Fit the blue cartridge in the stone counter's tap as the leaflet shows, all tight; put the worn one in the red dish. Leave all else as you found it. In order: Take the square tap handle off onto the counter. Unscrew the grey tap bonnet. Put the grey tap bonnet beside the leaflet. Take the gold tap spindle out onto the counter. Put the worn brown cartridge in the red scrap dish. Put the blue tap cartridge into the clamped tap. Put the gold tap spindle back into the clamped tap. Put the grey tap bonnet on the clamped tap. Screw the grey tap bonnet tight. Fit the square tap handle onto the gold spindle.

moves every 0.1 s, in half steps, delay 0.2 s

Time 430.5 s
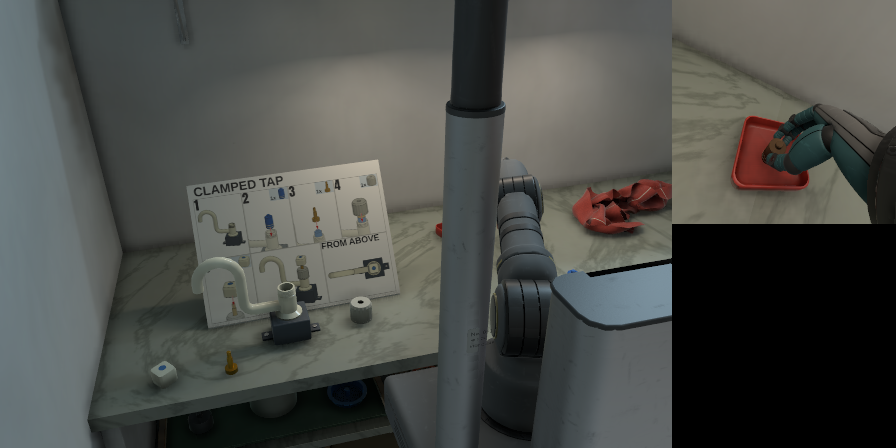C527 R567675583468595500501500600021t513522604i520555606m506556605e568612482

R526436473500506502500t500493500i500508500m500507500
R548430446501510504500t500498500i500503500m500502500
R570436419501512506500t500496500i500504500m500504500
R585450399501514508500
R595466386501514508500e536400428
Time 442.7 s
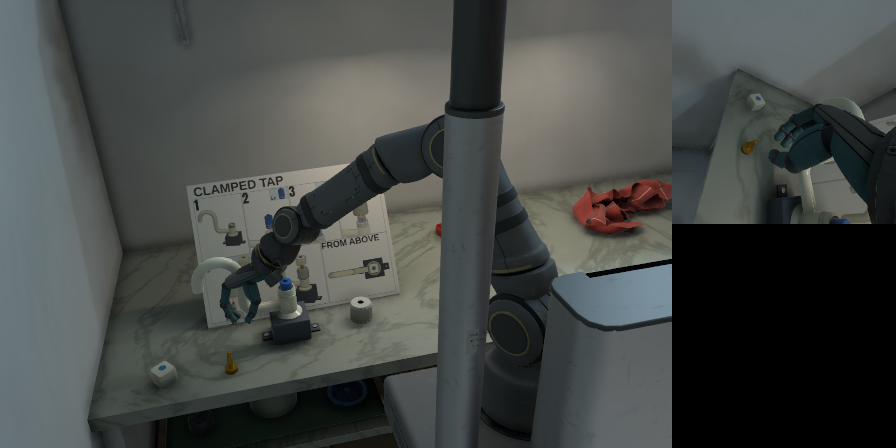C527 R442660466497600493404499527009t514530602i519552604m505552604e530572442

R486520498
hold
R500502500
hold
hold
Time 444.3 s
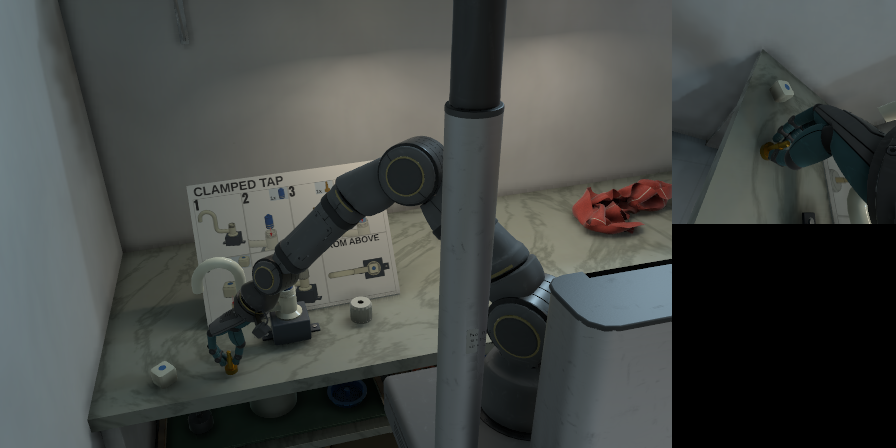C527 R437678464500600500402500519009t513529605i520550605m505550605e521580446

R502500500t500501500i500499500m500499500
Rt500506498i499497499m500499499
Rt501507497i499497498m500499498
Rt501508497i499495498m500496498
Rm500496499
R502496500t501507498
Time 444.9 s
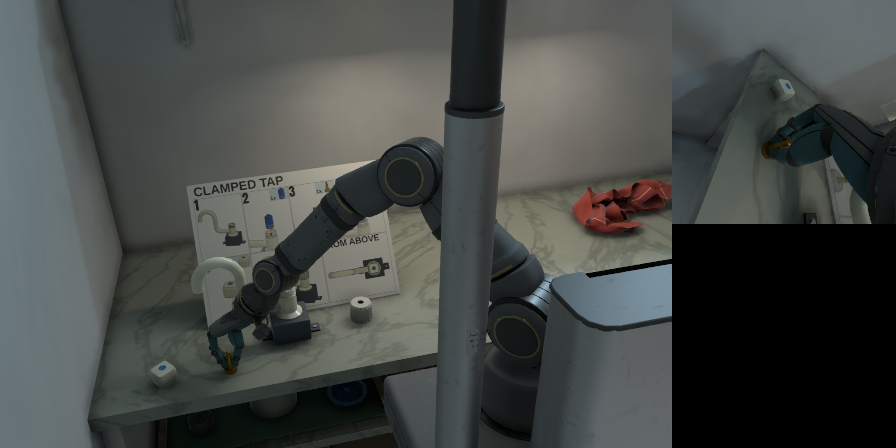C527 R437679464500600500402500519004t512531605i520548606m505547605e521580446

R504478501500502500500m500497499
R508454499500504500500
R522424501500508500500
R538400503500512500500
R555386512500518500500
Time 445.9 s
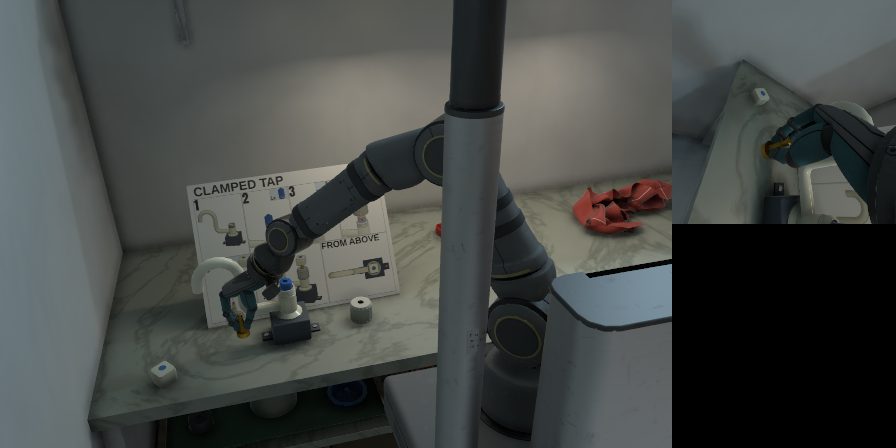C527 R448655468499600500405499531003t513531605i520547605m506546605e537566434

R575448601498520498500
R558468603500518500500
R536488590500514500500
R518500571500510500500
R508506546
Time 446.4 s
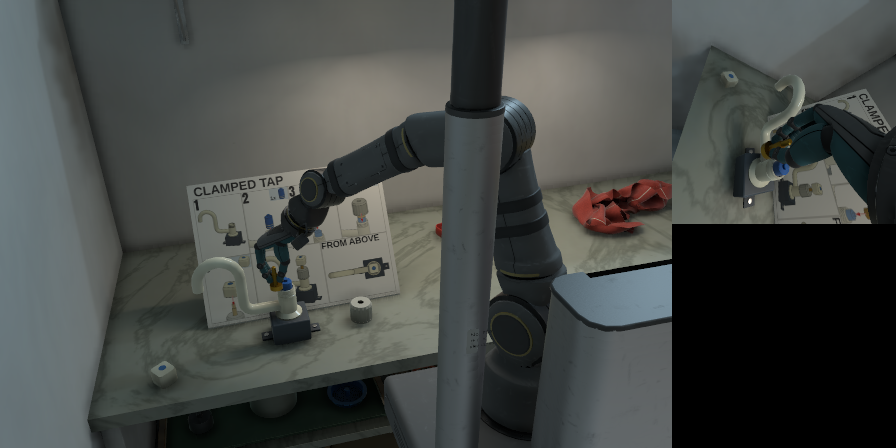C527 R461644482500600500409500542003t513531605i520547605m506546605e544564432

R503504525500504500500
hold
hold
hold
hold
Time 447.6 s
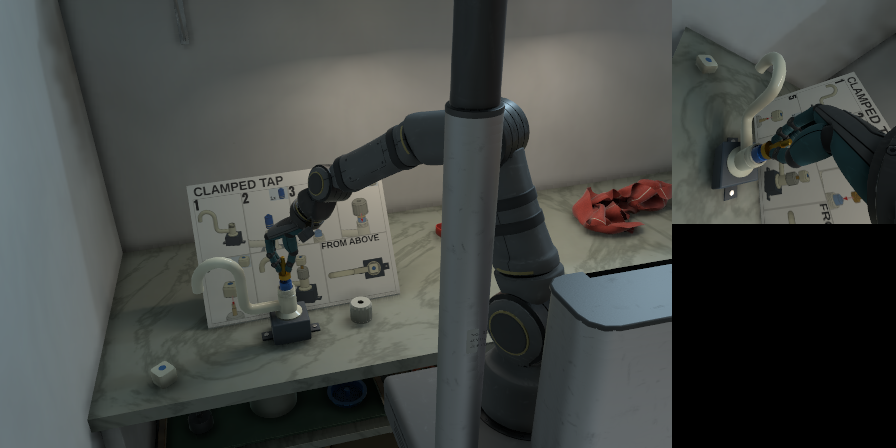C527 R463646492499600502412498547003t513531605i520547605m506546605e543565436

R502502500t502507498
hold
hold
hold
Rt501506499i499497499
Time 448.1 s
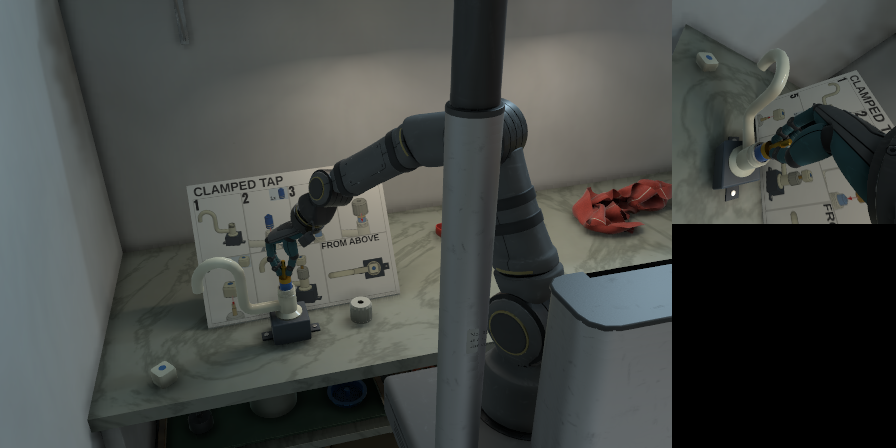C527 R464647492499600502412498547003t513531605i520547605m506546605e543565437

Rt500502500i500499500m500499500
Rt500499500i500501500m500501500
Ri500501500m500502500
Rt500498500i500502500m500502500
R502498502t500497500i500503500m500503500
R502478502t500494500i500506500m500507500
R502452502500498500500t500499500i500501500m500503500
R508424503500492500500t500495500i500505500m500507500
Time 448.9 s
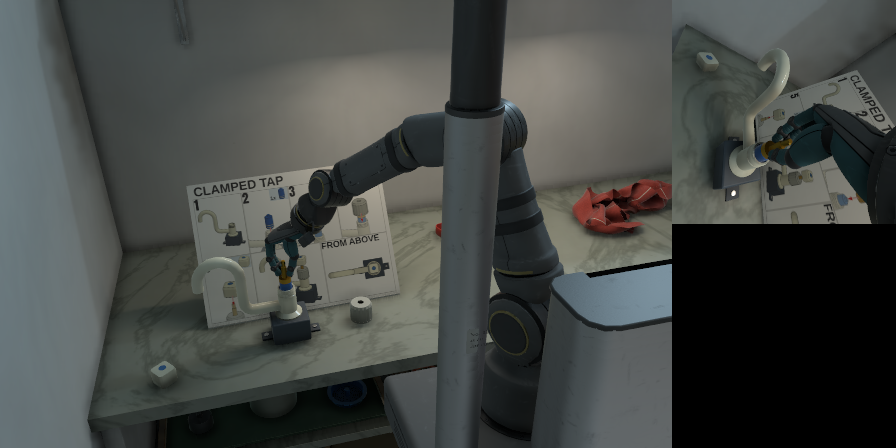C527 R464647492499600502412498547011t513527605i520551606m506550605e543565436

R518412504500484500500t500491500i500509500m500510500
R539416511498474500500t500485500i500515500m500515500
R562434519498466500500t500482500i500518500m500517500
R591474527498460500500i499514500m500513500
R611518532498454500500t500492499
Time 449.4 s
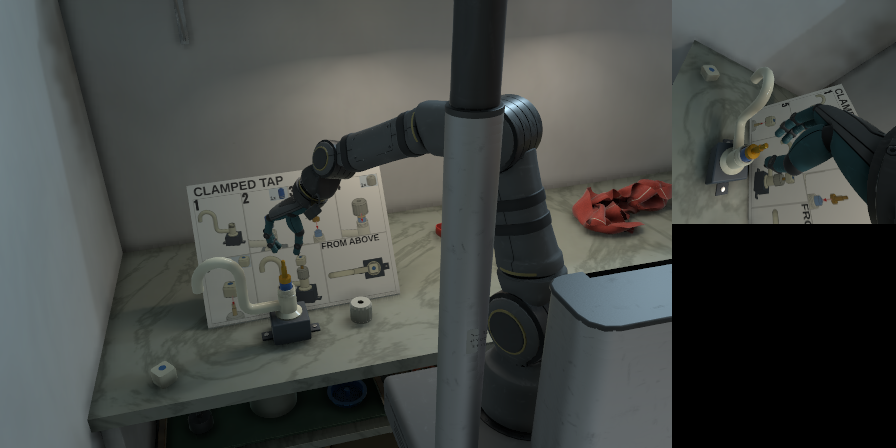C527 R468633493499600502407498537041t513513605i521566606m506566605e547563433

R614562534498450498500
R608592533500446498500
R597614530500446498500t500499500
R585626526500446498500
R572630522498448500500
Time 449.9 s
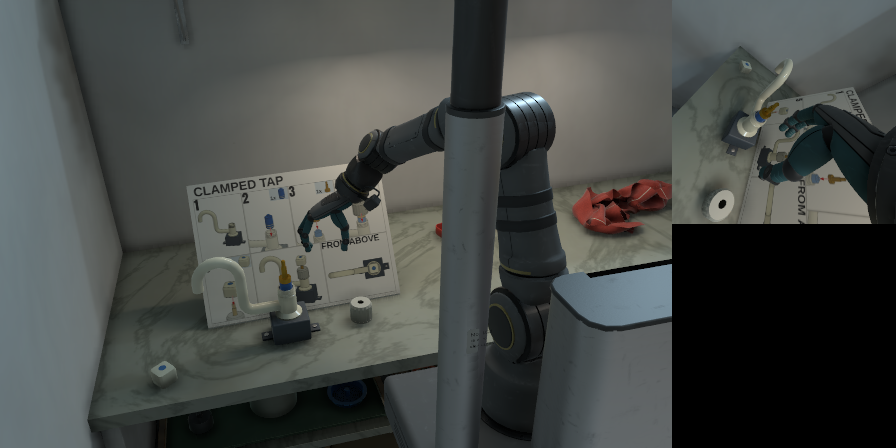C527 R488643498500600501400499506056t513505604i520574606m506573605e551564438

R558626516498452500500
R543608512498460500500e491544576
R529584506500470498500
R516550504
R508526501500490498500
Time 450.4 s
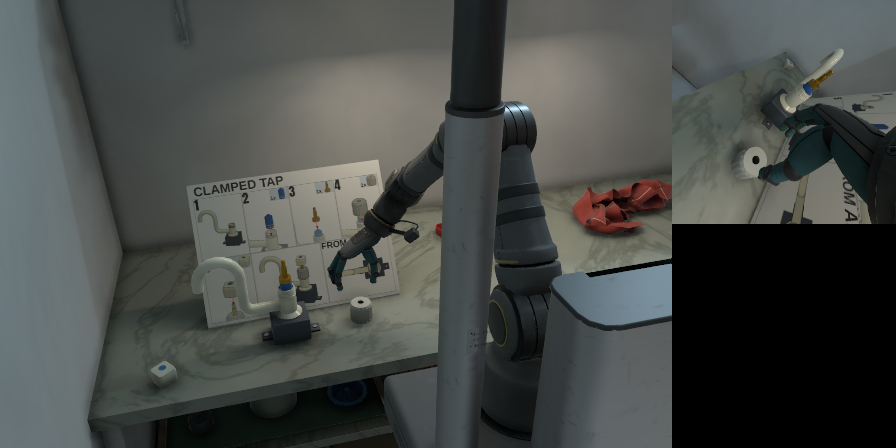C527 R498664502499600500403499478057t512504605i520574606m506573605e551570452

R504510501500496500500
R502502500
hold
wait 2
R500512502
R500526502
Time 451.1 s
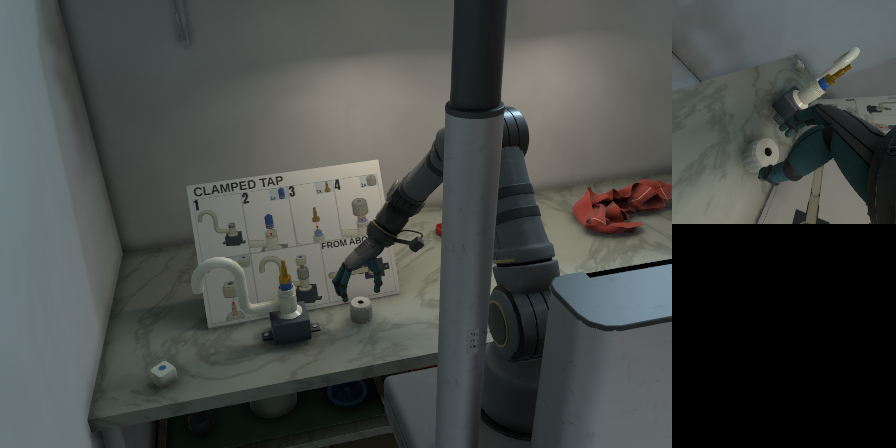C527 R500669502500600500404500472057t512504605i520574606m506573605e549573456

R500540502
R500544502t500503500m500497500
R500540500t500505500i500497500m500495500
R502534500
R502524500t500504500m500495500
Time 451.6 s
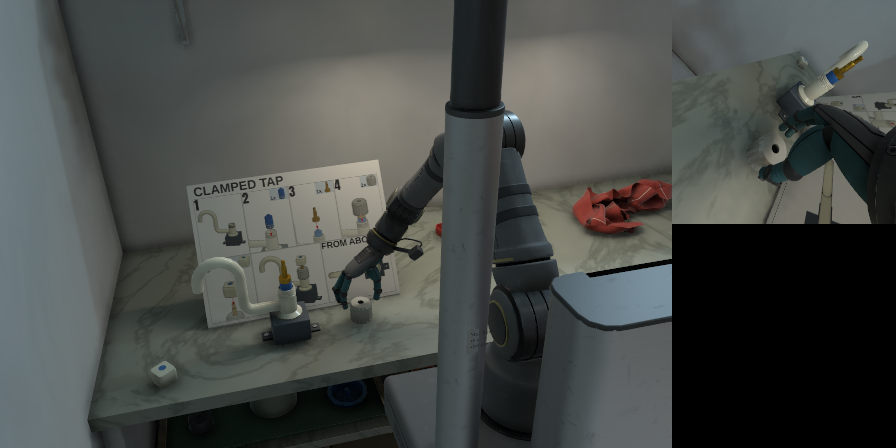C527 R499675502500600500404500472053t513506605i520574606m506571605e549576460

Rt500504500i500497500m500495500
Rt500504500i500497500m500495500
Rt500504500i500497500m500495500
Rt500499500i500496500m500499500
R500496500i500496500
R500476500500496500500i500495500
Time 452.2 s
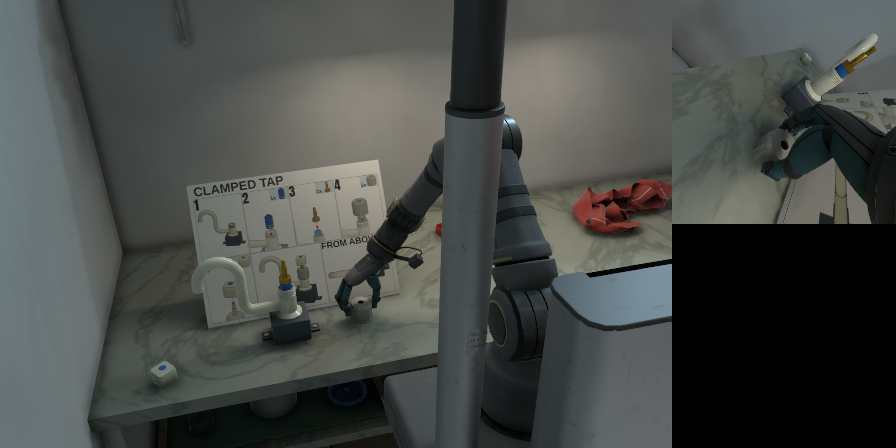C527 R499678502500600500404500472043t513511605i520569606m506565606e549578461

R498448500500492500500i500495500
R492412499500482500500i500494500
R482384496500472500500t500504499i500498499m500498499
R469368490500462500500t501511499i500496499m500495499
R456362486500456500500t501518498i500494498m499492498
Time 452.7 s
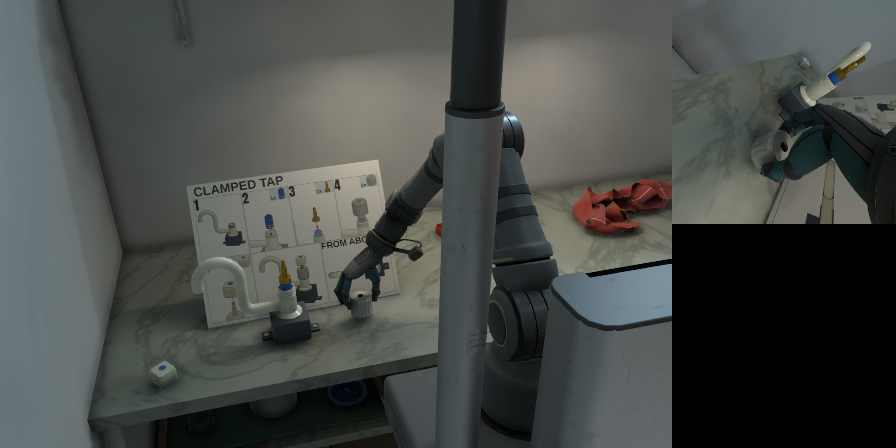C527 R499672502500600500405500468043t513509605i520563606m506565606e549575459

R440364481500454500500t501518497i499491498
R424372477500454498500t501518497i499490498m500492498
R407386473500456498500
R394402467498456500500
R386426466498458500500
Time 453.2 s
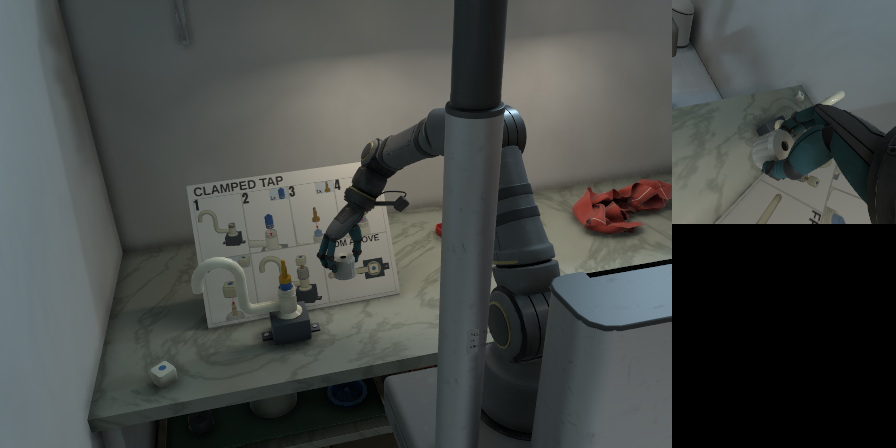C527 R490647499500600501417500444039t512512604i520563605m505563605e547572453

R386448466498460500500
R401474470500466500500
R422492477500474502500
R454500485
R477502493
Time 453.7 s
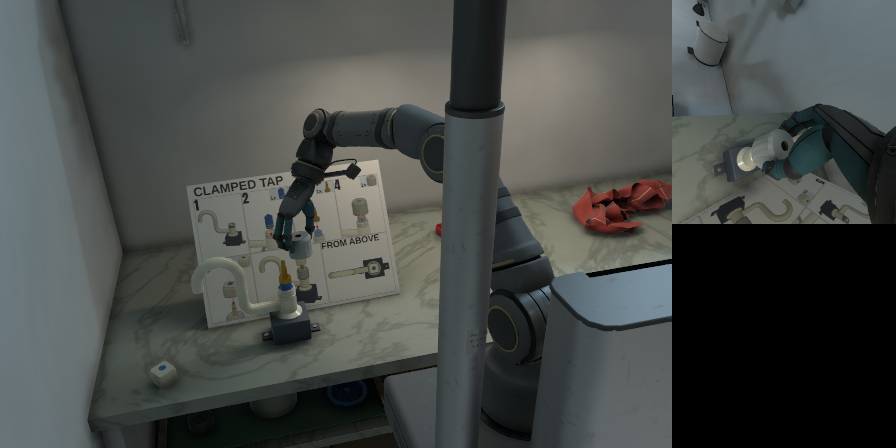C527 R469633493501600500436501423039t512512604i520563605m506563605e536579458

Rt502514498m499493498
Rt502512499i499492499m499494499
hold
hold
Ri499493499
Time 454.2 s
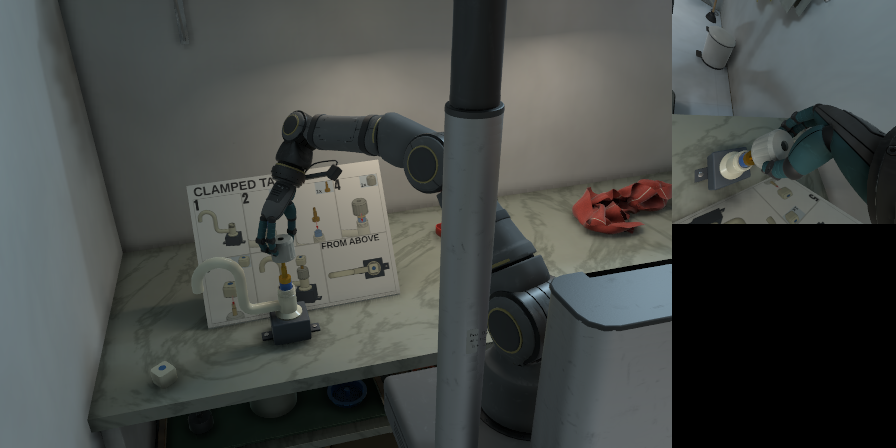C527 R463633491500600500441500419039t513511604i520563605m505563605e532583459

hold
hold
R502504498505500507500
R502512498508500513500
R502532498508500513500t500513498m501495499
R502550498
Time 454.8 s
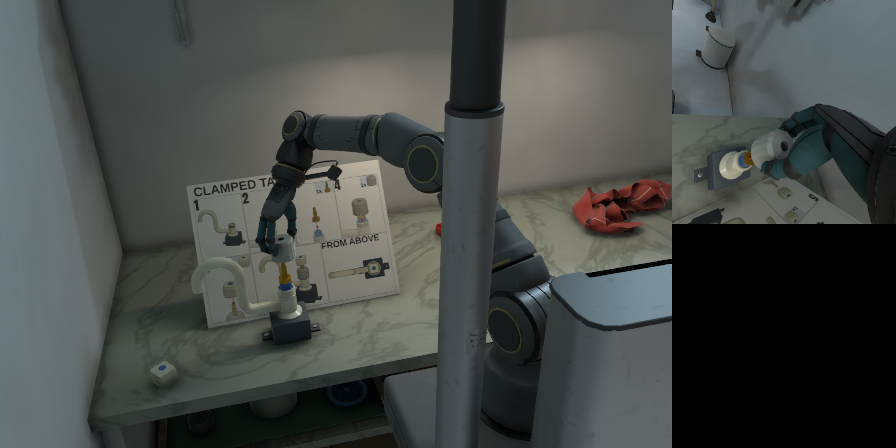C527 R463633491499600501441500419039t513511605i520563605m505562605e532582459

R502558500
R502558500
R502552500500500502500
R502548500e494508503
R502542500
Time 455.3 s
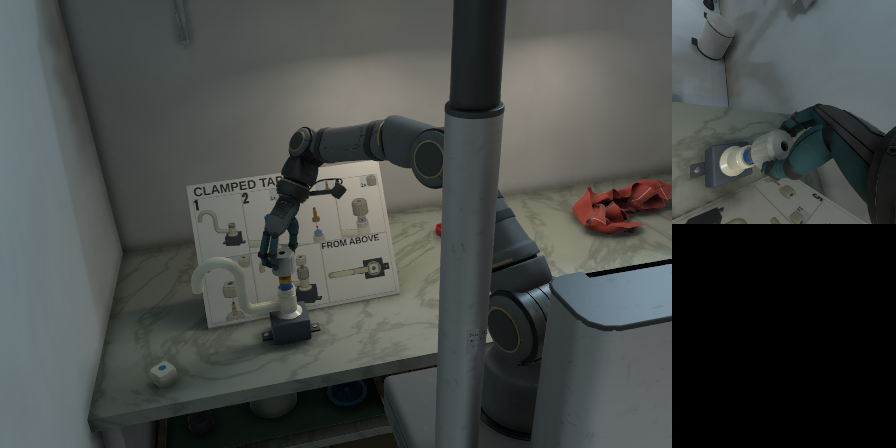C527 R463642491494600504441499419039t513511604i520563605m506563605e534581459

R502538500500506500500
R500526500500546500500
R500514500500592500500
R502504500502630500500
R502500502502648500500t500515498i499492499m499494498
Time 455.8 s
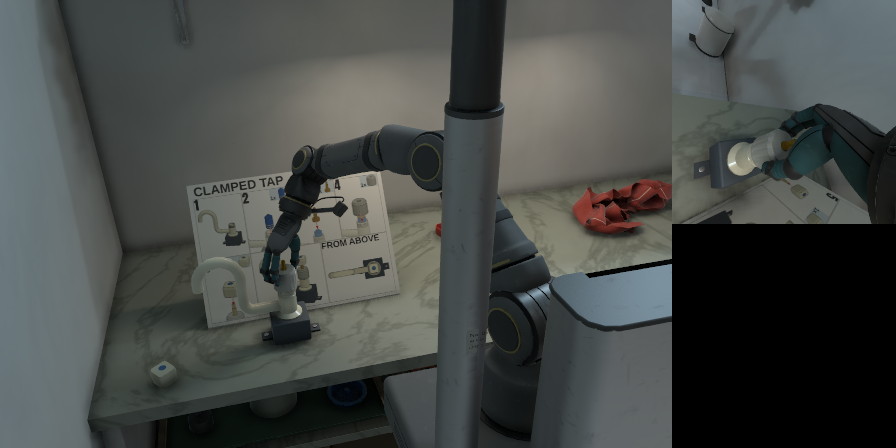C527 R463651491494600504433499426039t513511604i520563605m506563605e535579457

R502500502500652500500t500517498
R504500503500650500500t501519497i499491498m500493498
R504500503500636500500
R502500502502620502500
R502500502502608502500t503517497
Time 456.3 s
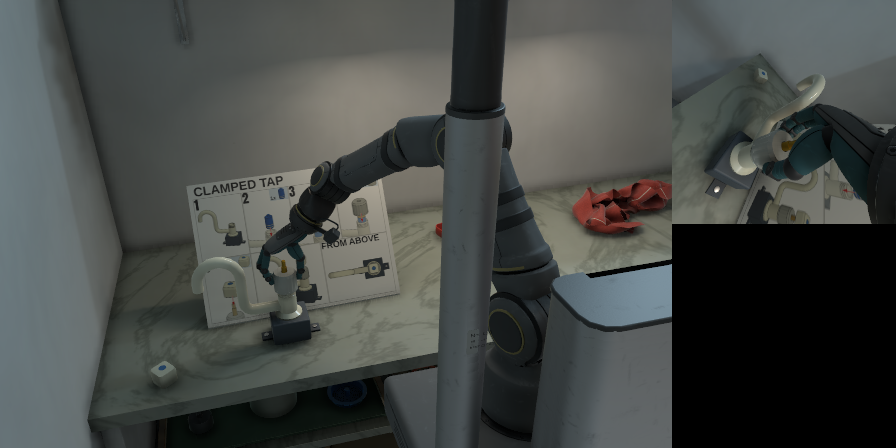C527 R463651491501600508400501501039t511511604i520563605m505562605e540568443

R500500502502604502500
R500500502502604500500e427516405
R502500502502606500500
R502498502504618499500
R502496502504634499500
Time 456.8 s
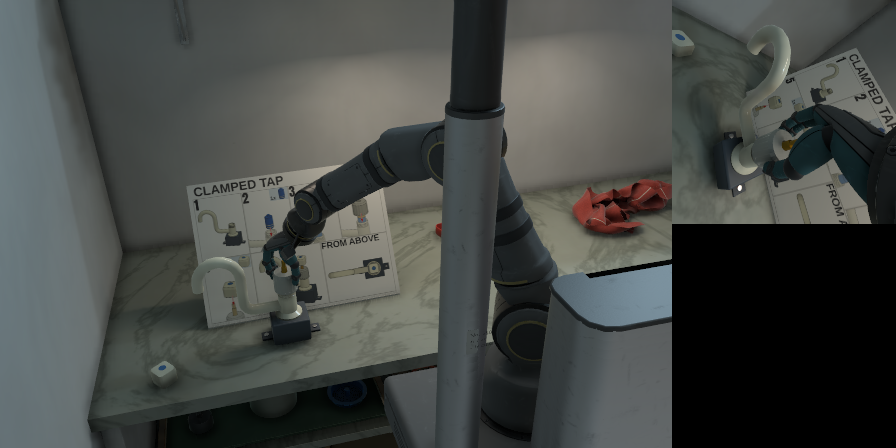C527 R463651492505600504433501574038t511512604i520563605m506563605e530568424

R502496502505648497500
R502496502504656499500
R502498500504658499500
R502498500502658498500t503516498i498492499m499493498
R502498498504626503500t502507499i499496499m500497499
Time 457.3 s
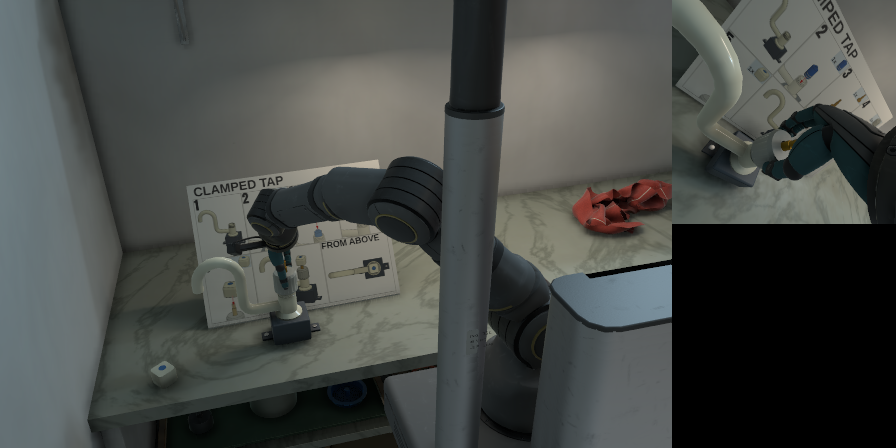C527 R463651492507600498516501599039t512511604i520562605m506562605e510583414

R503500496507580509500t501500500i500501500m500501500
R503498496509536511500t501499500
R501498496507510509500t501499500i501502500m500502500
R500498498503470505500t501498500i500502500m500502500e515478468
R500498500502422502500t501496500i500504500m500503500
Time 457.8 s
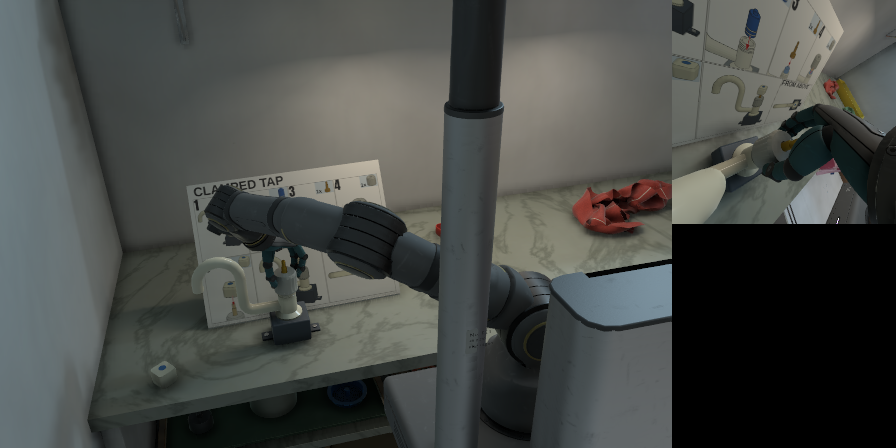C527 R464651492502600498573500569042t511510604i520564605m506564605e502593419

R500498500500380500500i500507500m500507500
R502500500500356500500t501499500i500505500m500507500
R502502500500346498500m500504500
R502504498500342500500t500501500
R500502498500352500500m500499500
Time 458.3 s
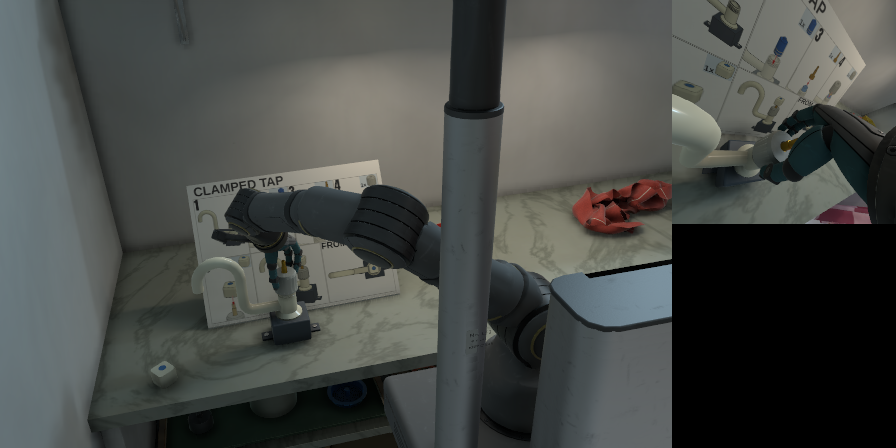C527 R463651492500600499533501594052t512506604i521571605m506571605e510583412

R500498498502368502500
R500494500502384502500
R500492500502394502500
R502490502502398502500
R501490504501398504500
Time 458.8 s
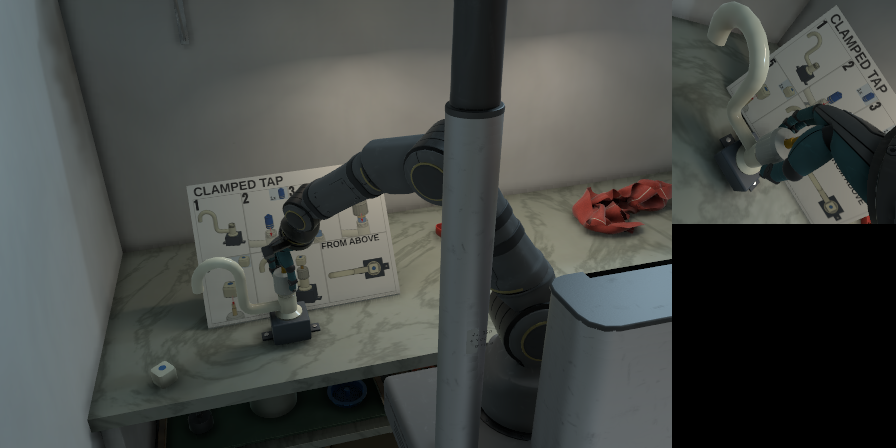C527 R463653491502600498444502583051t513507604i520571605m506571605e530568424

R499490504501388504500
R499492504499372504500
R498494502497356504500
R498494502497346506500e482560602
R500494502495342505500
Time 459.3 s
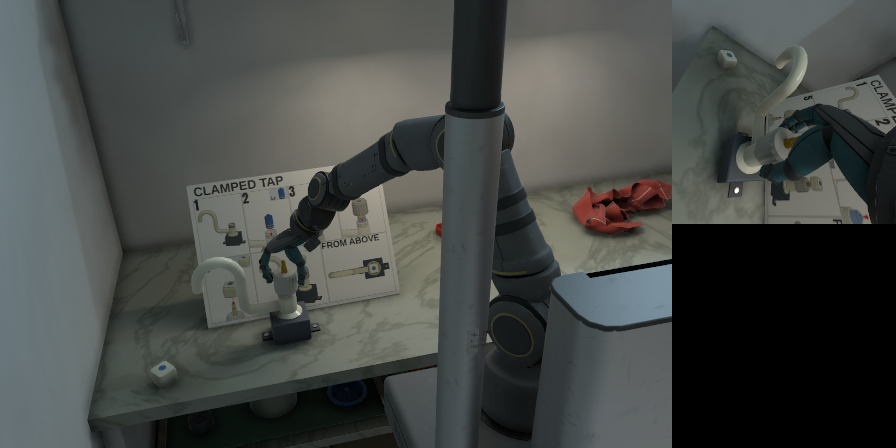C527 R463652491503600501402503518051t513507604i520571605m506571605e539569444

R502496502495342503500
R506498503496366501500t500506500i500495500m500495500
R506500503498410500500
R506500503498454500500t500501500i500495500m500495500
R504498501t500498500i500495500m500495500
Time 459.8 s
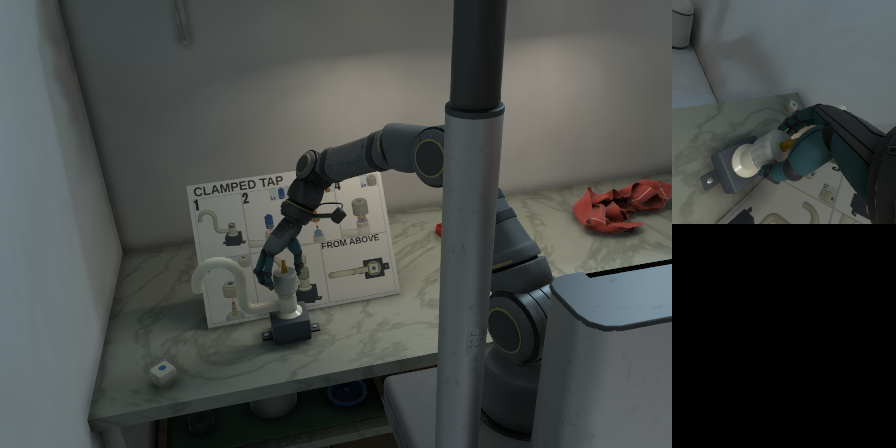C527 R462651491500600501426501433050t513508604i520570605m506571605e533581458

Ri500495500m500495500
Ri500498500m500495500
Rt500505500i499498500m500499500
Rt501511499i499496499m500496498
Rt501517498i499493499m499494498
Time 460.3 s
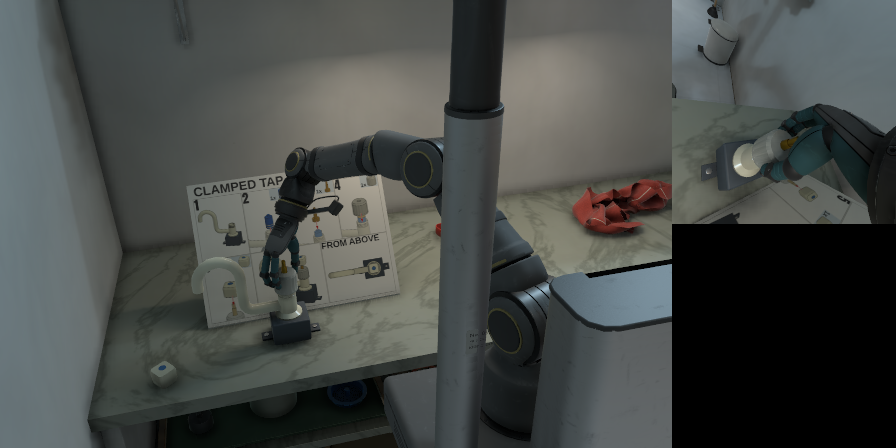C527 R463651491500600500441500419042t513510604i520564606m506564606e531586462

R504498503500524500500t501516498i499492499m499492498
R502498502500568500500t501517498i499490499m500491498
R502498502500612500500t501511499i499492499m500493499
R502500502500642502500
R504500503500654502500t501512498
R506500503500658500500t501515498i499492499m500493498
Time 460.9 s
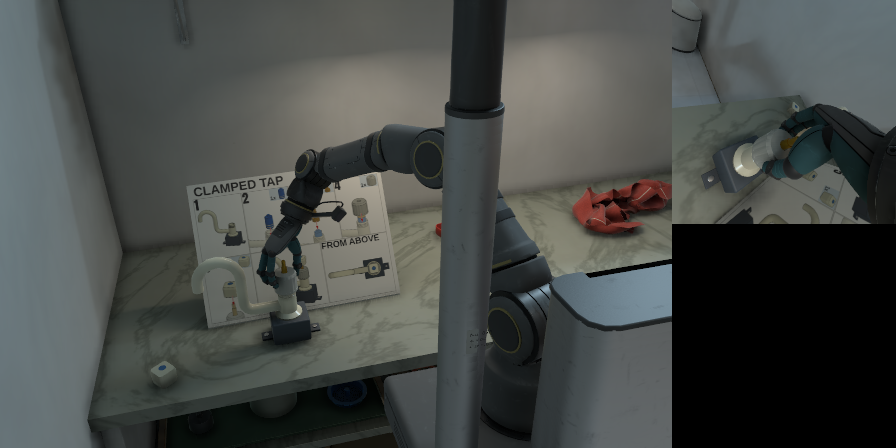C527 R463651491501600500412501453039t512511605i520563606m505563605e536577455

R506500503500650500500t501517497
R506500503502636500500t502517497i499491498m500492497
R504500501502620502500
R504500501502610502500
R502500500502604502500e444502409
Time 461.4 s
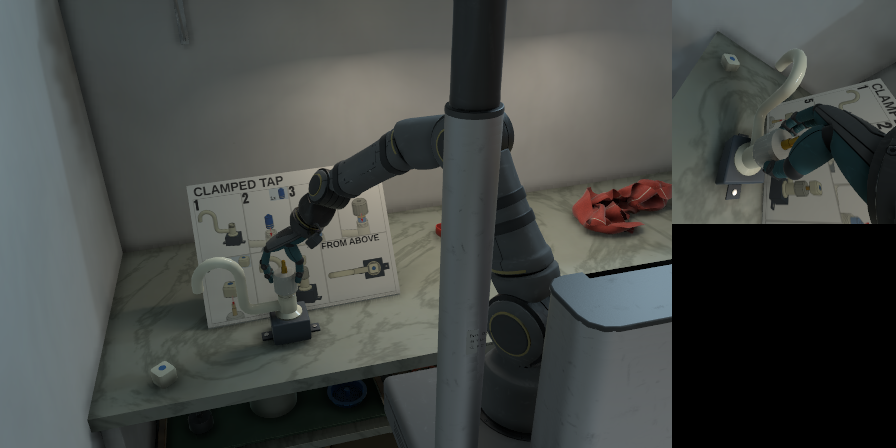C527 R463652492502600499411502545038t512513604i520564605m506564605e539567437

R502500500502602500500
R502500500502608498500
R502498500504624499500
R502496500505642497500
R502496500505652497500
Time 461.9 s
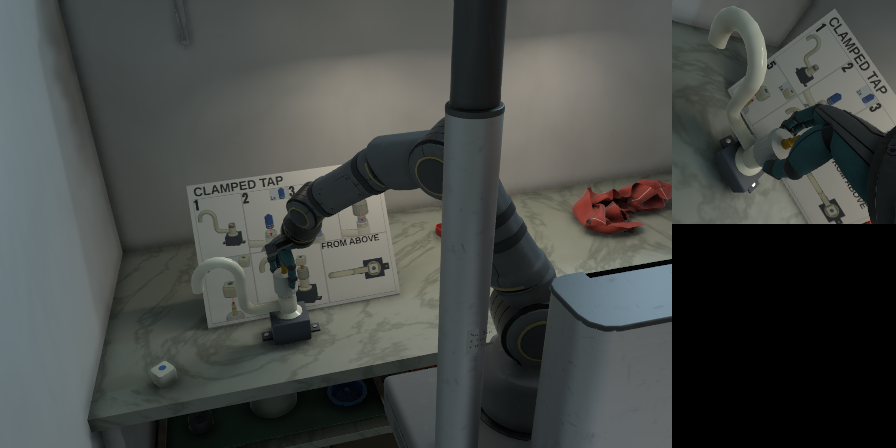C527 R463652492500600497462503592038t512513604i520564605m505564605e526569421

R500496500505658497500
R500498500505658497500
R500498498503636496500t501509499i499495499m500496499
R500498498502592498500t501502500i500501500m501500500
Rt502500500i500502500m500501500
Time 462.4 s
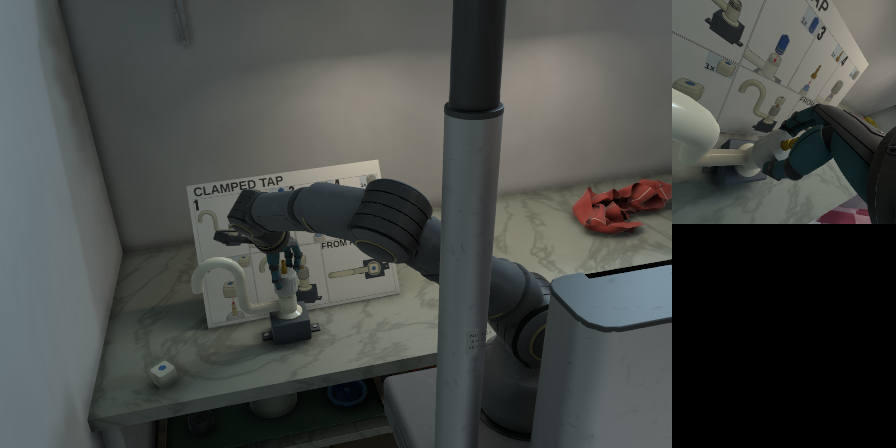C527 R464652492499600499550501586039t511512604i520563605m505563605e509583414

R500498498t502499500i500502500m500502500
R500498498500484498500t502498500i500502500m500502500
R500498500498436498500t501498500i500503500m500502500
R500498500498390498500t500496500i500505500m500505500e557428453
R500500500500360500500t500498500
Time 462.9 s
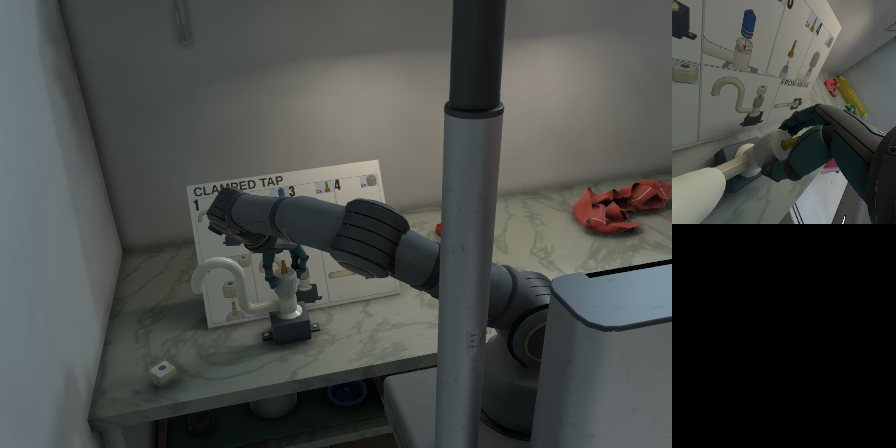C527 R463652492499600500571500571044t513510604i520566605m506566605e503592418

R502500500500348500500
R502502498500344500500
R500502498500350500500
R500500498502364502500
R500496500502382502500
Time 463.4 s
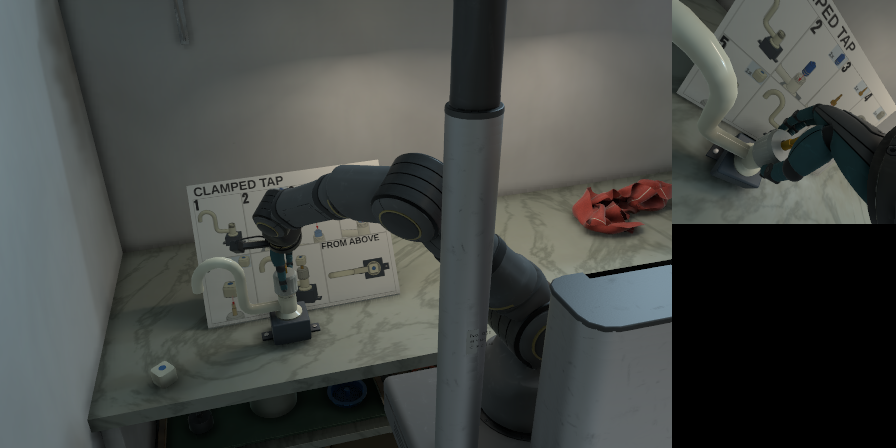C527 R463652492501600498479502598051t512507604i520571605m506571605e521572417

R500494500502392502500
R502492502502398502500
R501490504502398502500
R501490504501394504500
R499492504499380504500
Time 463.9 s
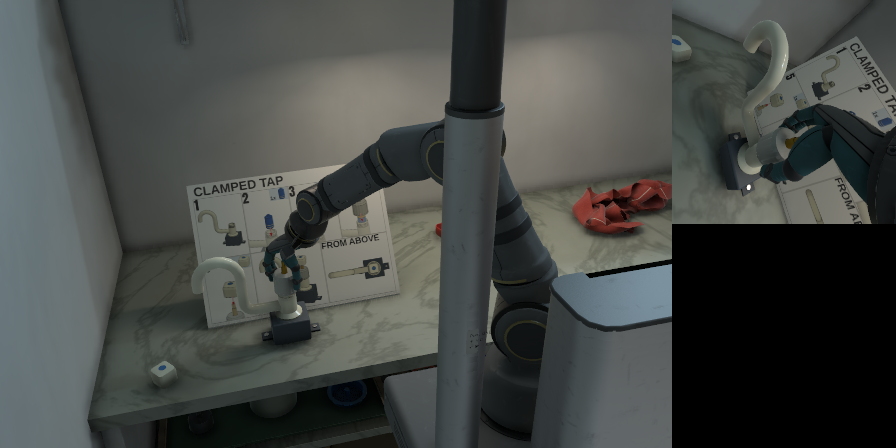C527 R463653491502600499419502558051t512507604i520571605m506571605e536566433

R498492502497364504500
R498492502497350506500
R498494502495344505500e473570603
R502496502495342503500
R504498503496352501500t500505500i500496500m500497500
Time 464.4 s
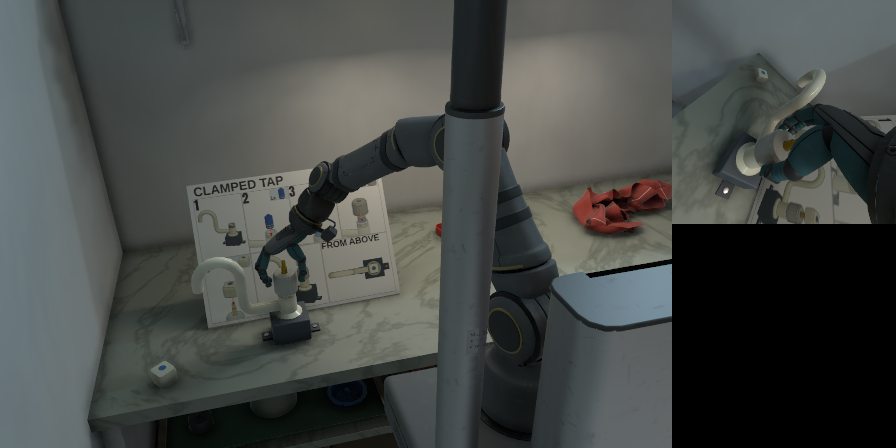C527 R463652491502600501403502475051t512507604i520571605m506571605e539573451

R506500503498392502500t500506500i500495500m500495500
R506500503498436502500t500501500i500495500
Ri500495500m500495500
Ri500495500m500495500
Ri500501500m500495500
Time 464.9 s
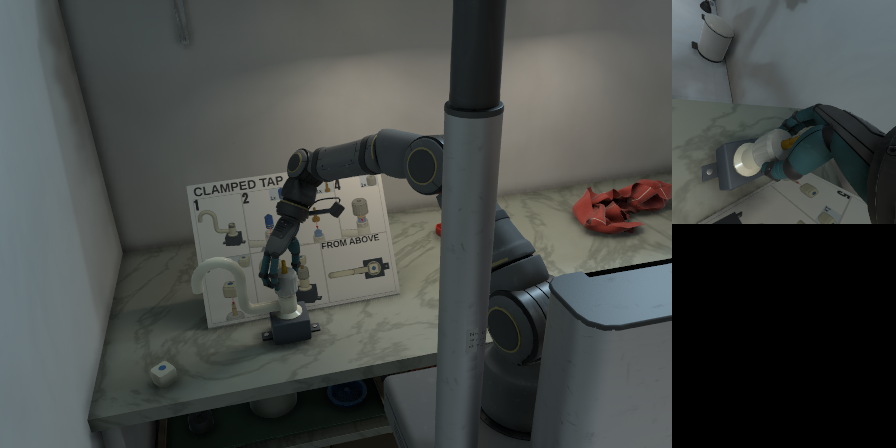C527 R463652491500600501440500420044t513510604i520566605m506566605e532585462

Rt500505500i500499500m500499500
Rt501511499i499496499m500497499
Rt501517498i499492499m500494498
R502498502500510500500t501516498i499492499m499492498
R502498502500550500500t501517498i499491499m499490498
R500498502500596500500i499491499
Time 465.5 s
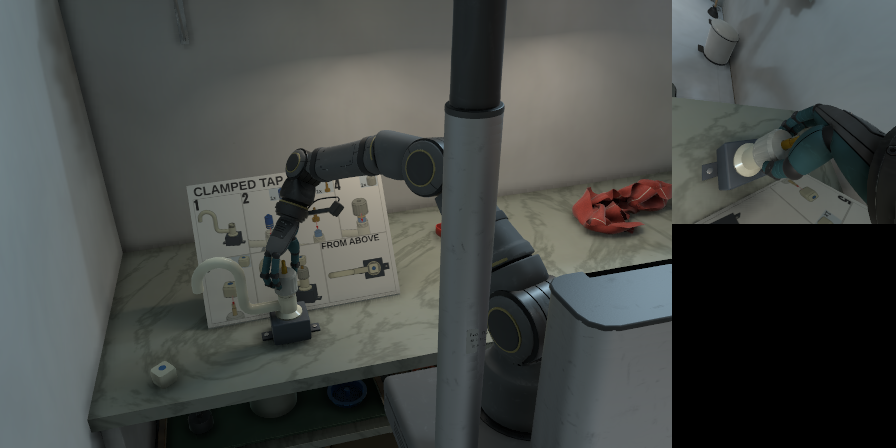C527 R463652491500600500441500420039t513512604i520564605m506564605e532586462

R500498502500634500500
R502500502500650500500t500514498i499492499m500493498
R504500503500656500500t500517497m500493498
R506500503500654500500t500518497
R506500503502640500500t501518497m500492498
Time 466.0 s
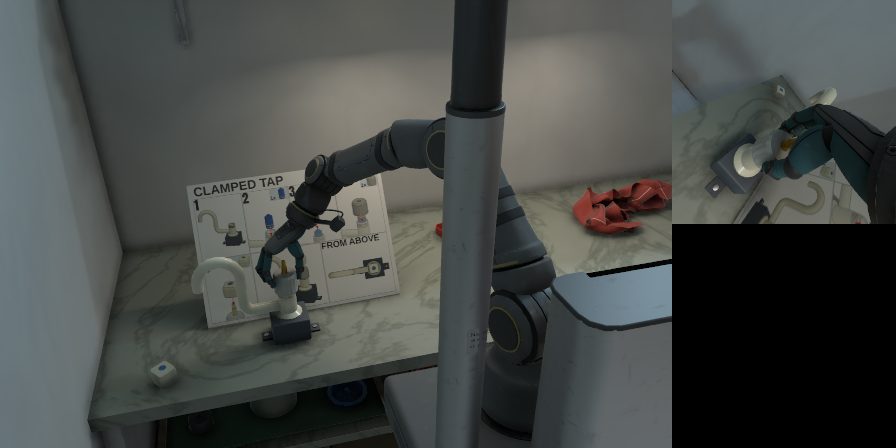C527 R463652491501600500403501474039t513511605i520563605m505563605e538575454

R504500503502624502500t502517497i499492499
R504500503502610502500
R502500502502604502500
R502502502502602502500
R502500502502604500500e425522405
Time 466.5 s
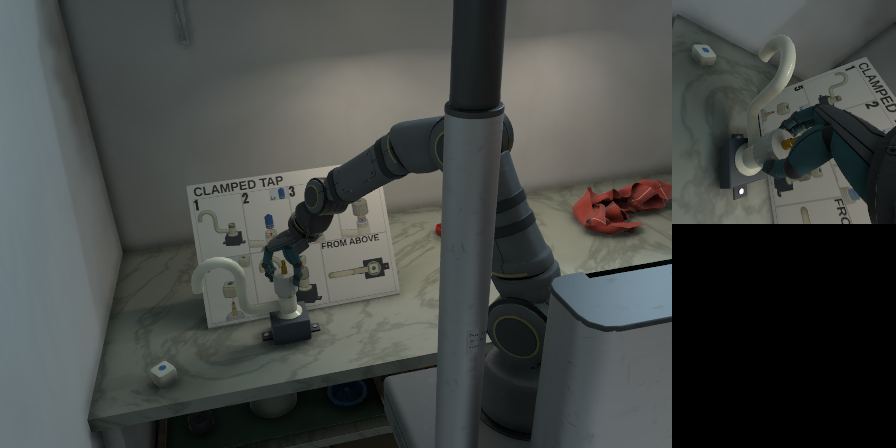C527 R463652491501600499418502558039t512513604i521564606m505564605e538566436

R502500502502618498500
R502498502503634496500
R502498502505648497500i498490498
R502496502505654497500
R502498500505658497500
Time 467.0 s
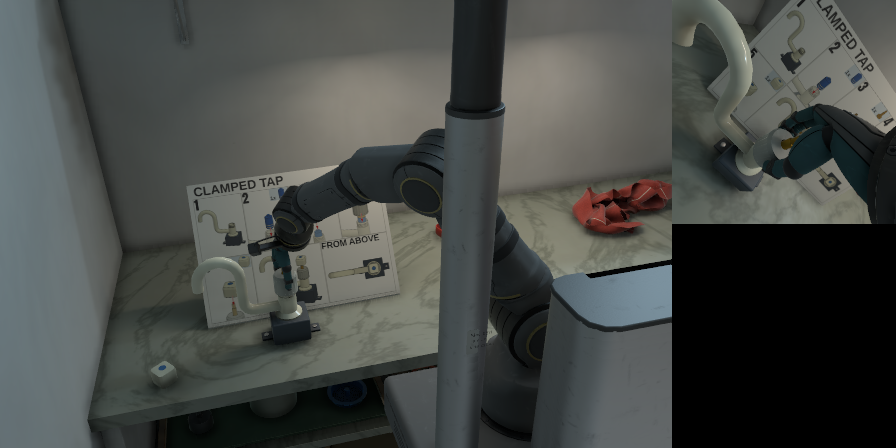C527 R463652492499600497480503598039t513513604i521564606m505564605e524570419

R502498498503652496500t501514498i499493499m500493498
R502498498503616496500t501506500i500498500m500498500
R500498498t501500500i500501500m500501500
Rt501499500i500502500m500501500
R500498498500504498500t501499500i500503500m500502500
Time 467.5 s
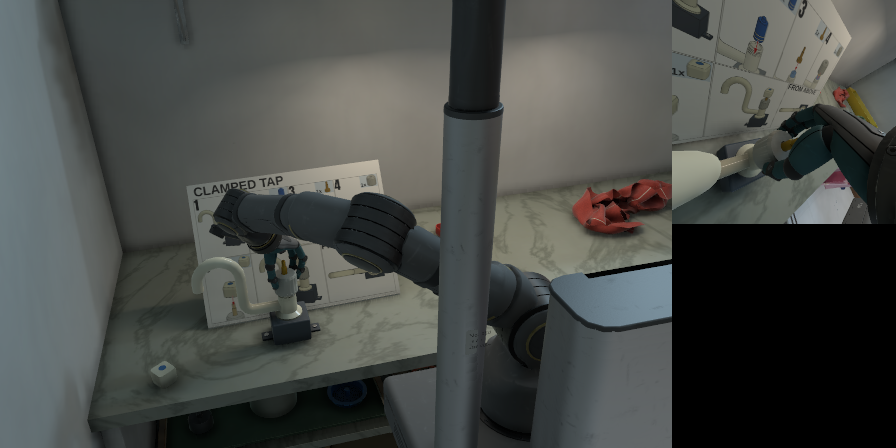C527 R464652492499600500568501573040t511511604i520563605m505564606e505589417

R500498498500460498500t501498500m500502500
R500498500500414500500t501495500i500506500m500506500
R500498500500374500500t501497500
R502500498500352500500t500499500
R500502498500344498500m501501500
